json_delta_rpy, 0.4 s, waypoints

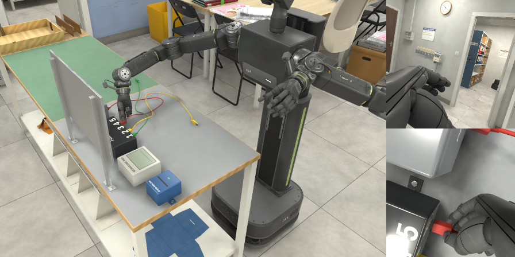R 636 -305 48, 39 84 -37, -9 -36 -93, 3, tips 13 43 101, 18 63 106, 3 55 107, -8 32 50, -18 32 45. L 486 338 398, 82 -35 -46, -52 -79 -32, 81, tips 13 10 103, 18 -89 104, 3 -89 105, -11 -90 102, -24 -88 86. Base. Camera 1151 851 912, -50 -63 -60, -79 62 1

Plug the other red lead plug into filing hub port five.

{"right": {"position": {"x": 13.9, "y": 1.4, "z": 0.5}, "rotation": {"roll": 0.0, "pitch": -0.2, "yaw": 0.0}, "grip": 0.00, "thumb": {"thumb_x": 6.9, "thumb_y": 5.7, "thumb_z": -4.3}, "index": {"index_x": -0.1, "index_y": -11.5, "index_z": -2.1}, "middle": {"middle_x": 0.9, "middle_y": -14.0, "middle_z": -6.1}, "ring": {"ring_x": -0.2, "ring_y": 0.1, "ring_z": -0.4}, "little": {"little_x": 0.4, "little_y": 0.0, "little_z": 0.1}}, "left": {"position": {"x": 1.5, "y": 0.4, "z": -0.8}, "rotation": {"roll": 0.0, "pitch": 0.1, "yaw": 0.0}}, "base": {"forward": 0.1, "left": -0.4, "turn_left": 0.0}}
